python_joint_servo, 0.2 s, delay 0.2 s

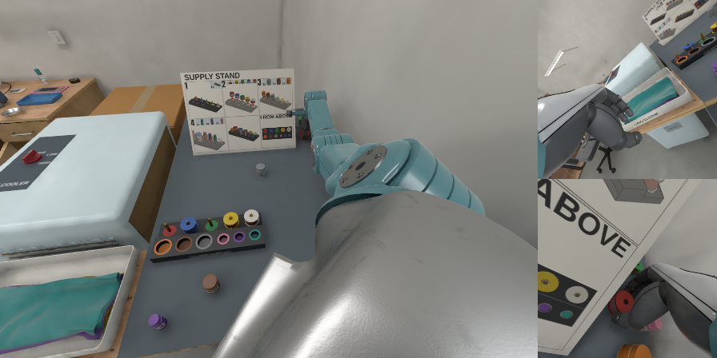R joints 37 48 43 42 1 -60 10, 371 -810 21, 0 0 -100, 37 -93 0, 36, tips 15 20 125, 21 71 126, 4 70 125. L joints 83 82 -89 140 49 -38 40, 418 218 147, 20 -14 -97, -80 55 -25, 32, tips 15 -23 124, 21 -70 125, 4 -70 125. Torso joints 307. Base. Head -59 46. Camera 110 -69 523, 36 -60 -72, -86 -51 0
right.servo_j([0.653, 0.834, 0.743, 0.739, 0.024, -1.050, 0.180])
right.gripper.move(0.036)
right.move_thumb(0.015, 0.020, 0.125)
right.move_index(0.021, 0.071, 0.126)
right.move_middle(0.004, 0.070, 0.125)
left.servo_j([1.456, 1.429, -1.555, 2.436, 0.847, -0.672, 0.700])
left.gripper.move(0.032)
left.move_thumb(0.015, -0.023, 0.124)
left.move_index(0.021, -0.070, 0.125)
left.move_middle(0.004, -0.070, 0.125)
torso.move(0.307)
base.move(0.000, 0.000, 0.000)
head.move(-1.030, 0.801)

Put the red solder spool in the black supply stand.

right.servo_j([0.652, 0.834, 0.743, 0.748, 0.025, -1.059, 0.180])
right.gripper.move(0.020)
right.move_thumb(0.016, 0.031, 0.123)
right.move_index(0.021, 0.063, 0.124)
right.move_middle(0.005, 0.066, 0.124)
left.gripper.move(0.031)
left.move_index(0.021, -0.071, 0.125)
head.move(-1.028, 0.801)
